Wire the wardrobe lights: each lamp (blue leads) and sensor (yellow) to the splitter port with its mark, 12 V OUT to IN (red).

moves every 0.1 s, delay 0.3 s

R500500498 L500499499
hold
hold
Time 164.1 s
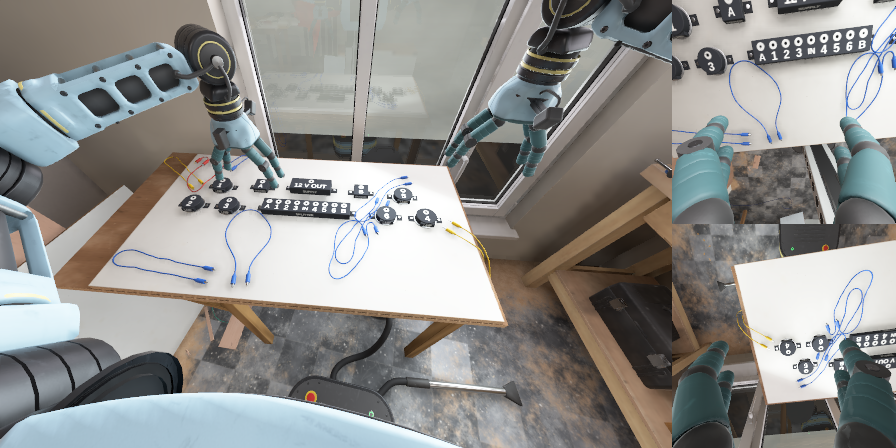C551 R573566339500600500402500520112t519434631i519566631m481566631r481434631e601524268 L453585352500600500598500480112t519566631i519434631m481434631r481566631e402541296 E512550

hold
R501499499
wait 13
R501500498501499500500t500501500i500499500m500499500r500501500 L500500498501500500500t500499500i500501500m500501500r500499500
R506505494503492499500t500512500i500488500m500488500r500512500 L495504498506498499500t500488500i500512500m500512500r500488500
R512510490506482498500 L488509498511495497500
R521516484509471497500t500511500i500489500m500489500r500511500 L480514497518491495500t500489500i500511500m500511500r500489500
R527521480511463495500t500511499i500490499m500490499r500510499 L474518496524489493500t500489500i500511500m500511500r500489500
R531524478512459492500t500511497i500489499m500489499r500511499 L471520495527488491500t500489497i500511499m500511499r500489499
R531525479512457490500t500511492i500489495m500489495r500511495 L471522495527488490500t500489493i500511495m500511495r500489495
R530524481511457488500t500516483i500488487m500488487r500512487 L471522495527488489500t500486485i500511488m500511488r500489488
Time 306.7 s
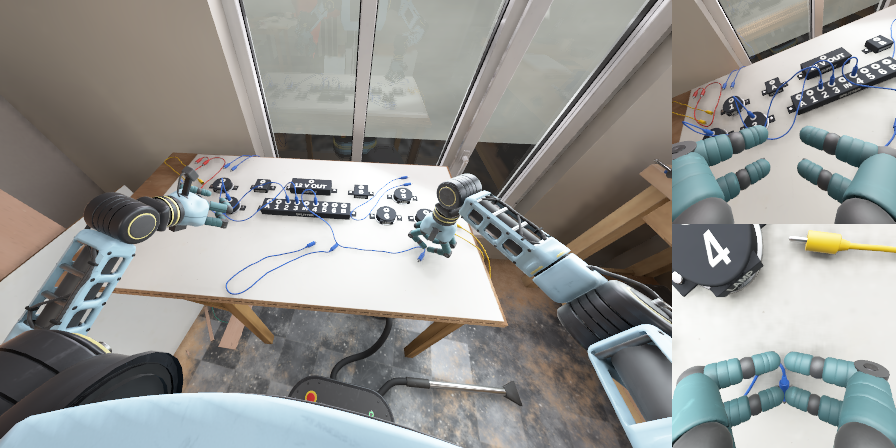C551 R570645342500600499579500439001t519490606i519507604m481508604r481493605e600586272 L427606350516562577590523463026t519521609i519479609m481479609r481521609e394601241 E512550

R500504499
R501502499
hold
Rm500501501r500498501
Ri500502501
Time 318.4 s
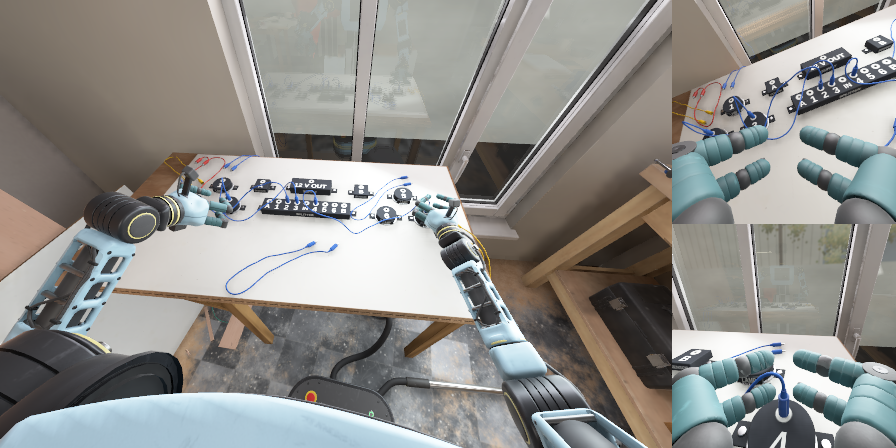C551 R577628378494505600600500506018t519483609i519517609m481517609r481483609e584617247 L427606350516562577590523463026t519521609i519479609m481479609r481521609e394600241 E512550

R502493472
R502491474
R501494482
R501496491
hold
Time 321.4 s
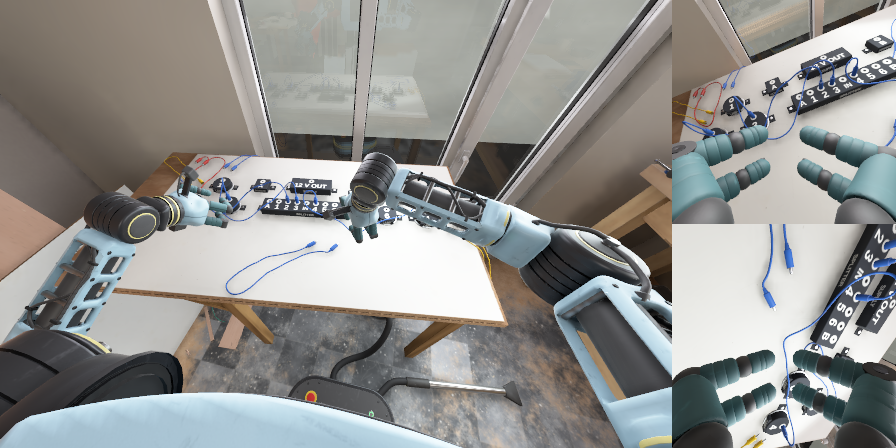C551 R513620344494595530461470587014t519485609i519516609m481515609r481485609e584573286 L427606350515562577590523463026t519521609i519479609m481479609r481521609e394600241 E512550

R470544488493487499500
R480547492497495500500
R487538494
R494522496
R498510498
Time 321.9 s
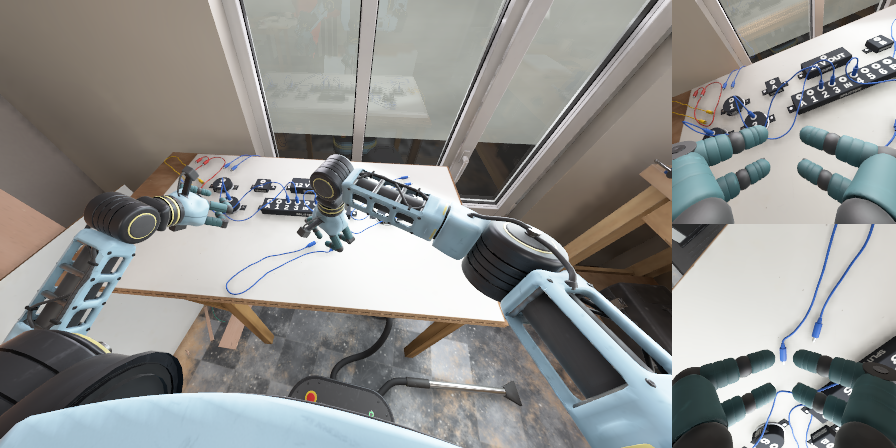C551 R497630337494600506429492570014t519485609i519516609m481516609r481485609e564573289 L427606350516562577590523463026t519521609i519479609m481479609r481521609e394600241 E512550

hold
hold
hold
R502505499t500501499i500498499m500498499r500502499
R503512499501499500500t500506496i500491494m500491494r500509494e500502499
R503517499t500502499i500497498m500497498r500503498
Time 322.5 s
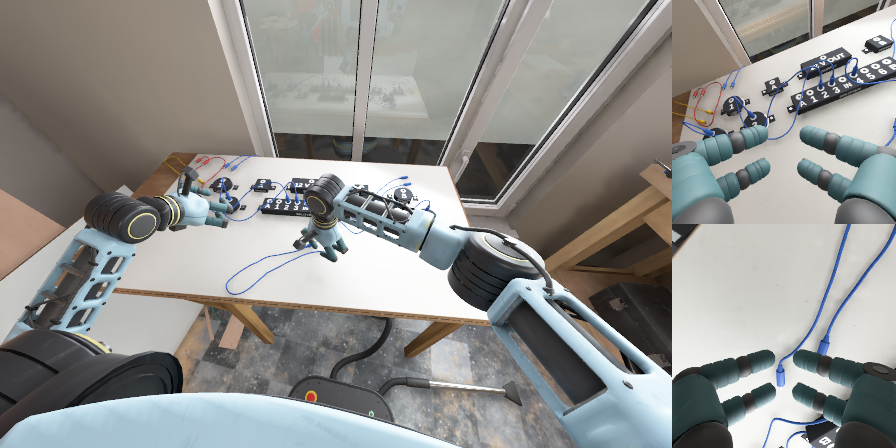C551 R494638336494600506429492570014t519485609i519516609m481516609r481485609e559578288 L427606350516562577590523463026t519521609i519479609m481479609r481521609e394600241 E512550

R502518499t500506496i500491494m500491494r500510494
R501517499t500500501i500499501m500499501r500501501
R500515499t500505498i500493497m500493497r500507497
R501512499t500499502i500501503m500501503r500499503
R501510499t500498503i500504504m500504504r500496504
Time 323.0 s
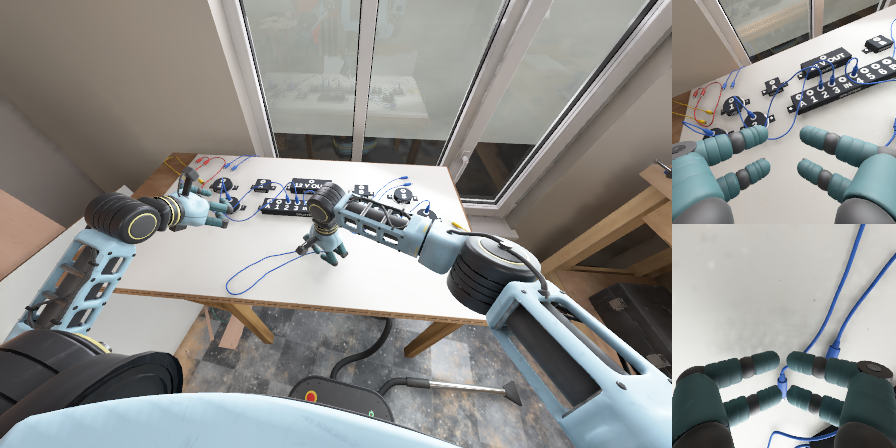C551 R495645336494600506428492569002t519490606i519509605m481508605r481492605e559579287 L427606350516562577590523463026t519521609i519479609m481479609r481521609e394601241 E512550

R501508499
R501508499
hold
Rt500503502i500496501m500496501r500503502
Rr500503502
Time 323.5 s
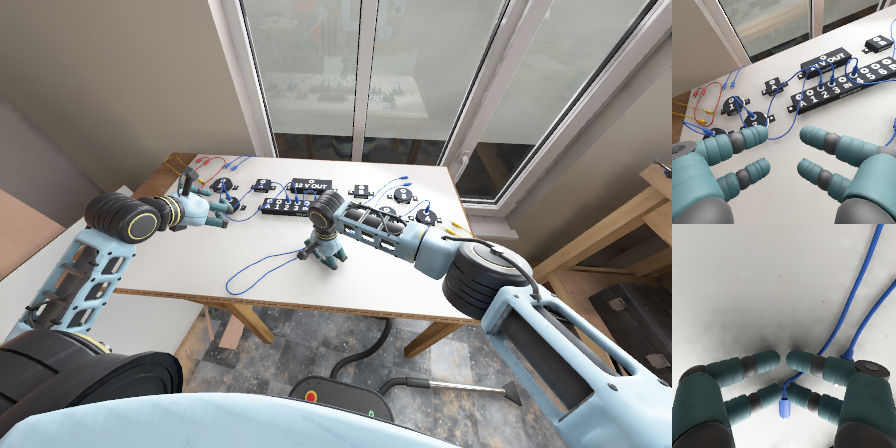C551 R495649337494600506428491569005t519489608i519510608m481511608r481490608e557582286 L427606350516562577590523463026t519521609i519479609m481479609r481521609e394601241 E512550

Rt500503502m500501501r500501502
Rt500504501i500496500r500498501
Rt500504501i500495500
Rt500504501
R501505499t500504501
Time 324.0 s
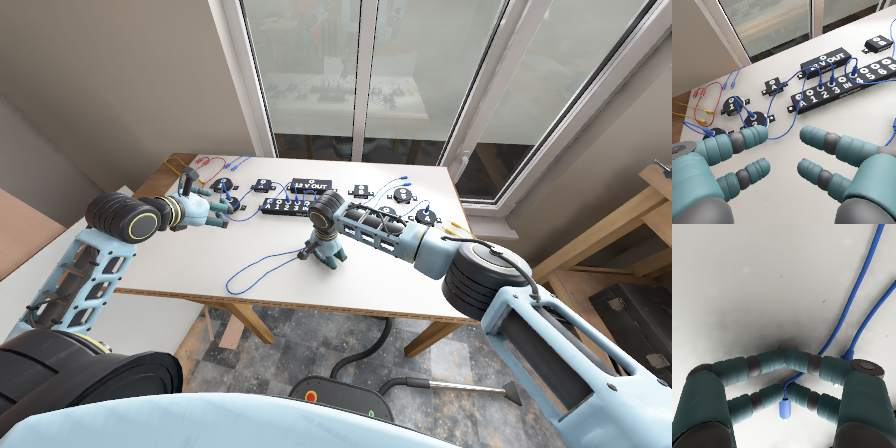C551 R495650337494600506428491569000t519493608i519508609m481510609r481492608e557582287 L427606350516562577590523463026t519521609i519479609m481479609r481521609e394601242 E512550

hold
Rt500504500i500495500
Rt500502498i500496497m500495497r500503498
Rt500507494i500488490m500487491r500511492
Rt500511489i500482483m500482484r500517485
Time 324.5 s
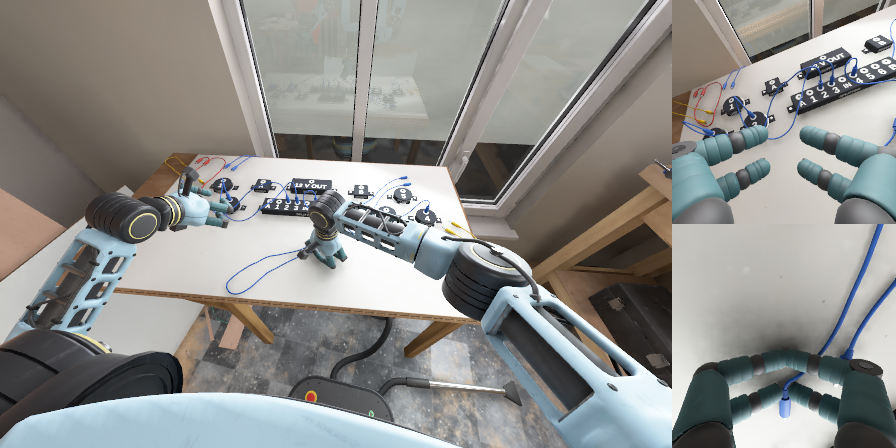C551 R494649337493600506428491569000t519496609i519507609m481511609r481491608e557582287 L427606350516562577590523463026t519521609i519479609m481479609r481521609e394601242 E512550

Rt500512490i500481483m500483484r500517485
R501502498
R502499498t500510492i500483486m500486488r500513489
R501498499t500508494i500486489m500488491r500511492
R501497499t500507495i500488492m500492495r500508495
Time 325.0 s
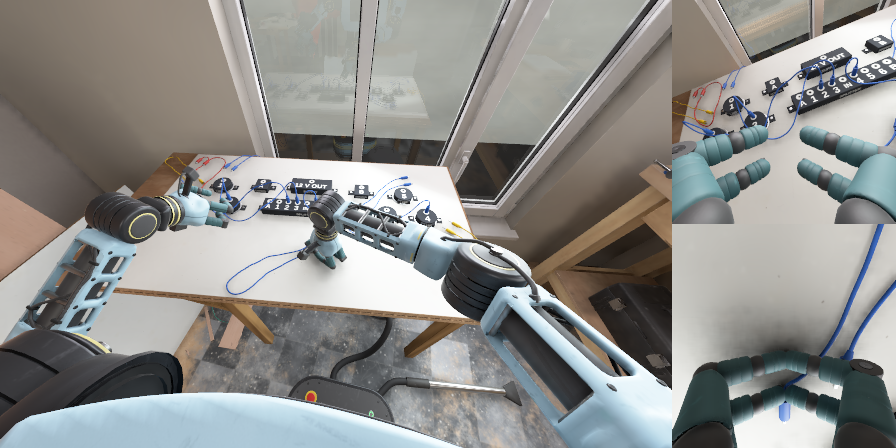C551 R494650337494600506428491569000t519497607i519506607m481508606r481494606e557582286 L427606350516562577590523463026t519521609i519479609m481479609r481521609e394601241 E512550

R501494499t500505497i500491494m500495497r500505497
R501490498t500504498i500493496m500497498r500503498
R501485499i500492494m500496497r500504497
R501481499t500505497i500491494m500495497r500505497
R501477499t500506496i500490493m500495496r500505496
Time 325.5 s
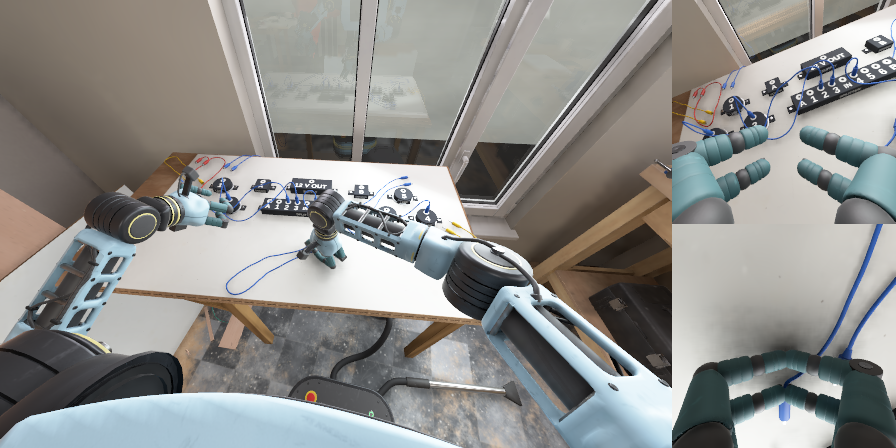C551 R495648336494600506428491569000t519496608i519507609m481507607r481494607e558581286 L427606350516562577590523463026t519521609i519479609m481479609r481521609e394600241 E512550

R501477499m500494496r500506496
R501483499t500507495i500489492m500493495r500507495
hold
Rt500507494i500488491m500492494r500508494
Rt500508494i500487490
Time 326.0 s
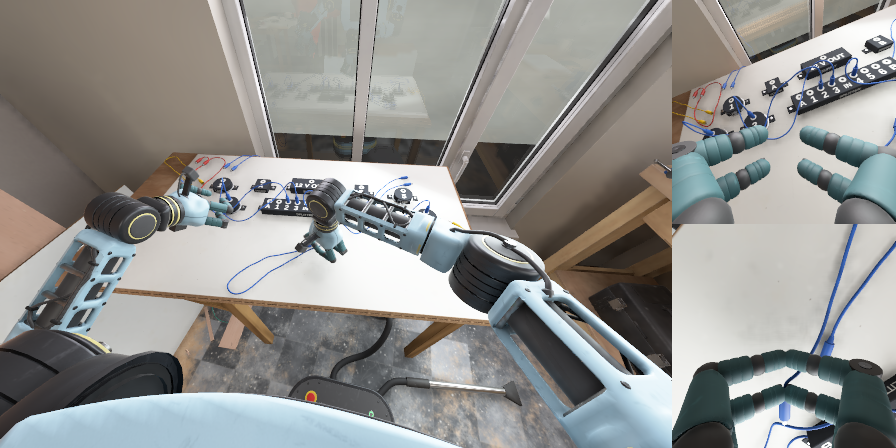C551 R495639337494600507428491569000t519497609i519507609m481507607r481494607e560578288 L427606350516562577590523463026t519521609i519479609m481479609r481521609e394601241 E512550

Rm500491493r500509493
Rt500508493i500486489
Rt500509493m500490492r500510492
R501499498500499500500i500485488
R502495498500491500500m500489491r500511491
R505491498501480499500t500510492i500484487e505492503
R509485499502467498500i500484486m500488490r500512490
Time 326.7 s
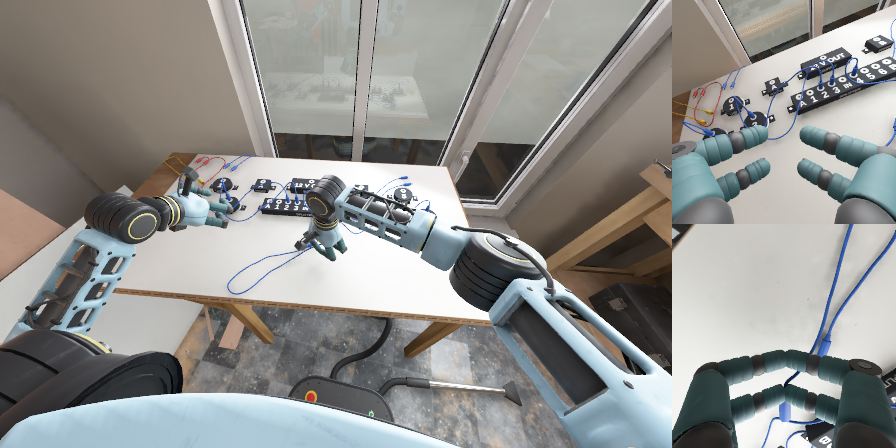C551 R495639336494600506428491569000t519497608i519507609m481507607r481495607e560578288 L427606350516562577590523463026t519521609i519479609m481479609r481521609e394601241 E512550

R512480500503458497500t500510491r500512489
R513478500503452497500t500511491i500483485m500487489
R513478501503451497500i500483484m500487488r500513488
R513477502503450497500i500482484m500486488
R513477504503450497500t500511490i500482483m500486487r500514487
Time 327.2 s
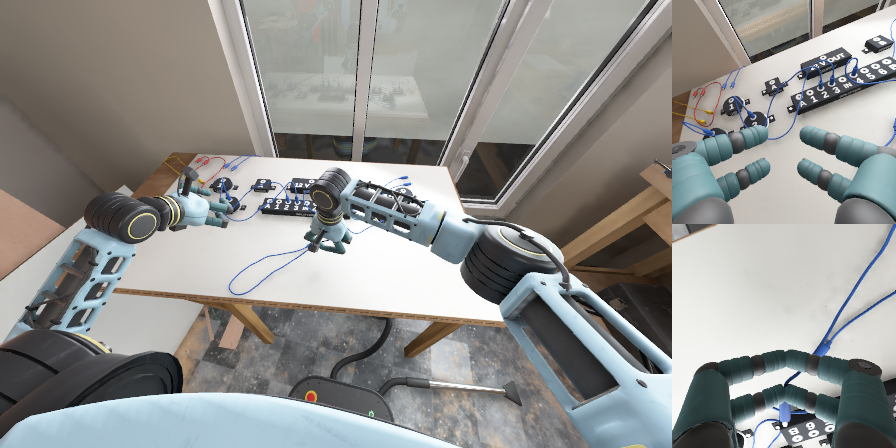C551 R498632337494600506404492525000t519497608i519506609m481507607r481495607e564573289 L427606350516562577590523463026t519521609i519479609m481479609r481521609e394601241 E512550

R513477505503450497500t500512490m500485487e509483502
R514480507503450496500t500512489i500481482m500485486r500515486
R517484510503450496500i500481481r500515485
R520489514504451496500m500485485
R522494516506452495500
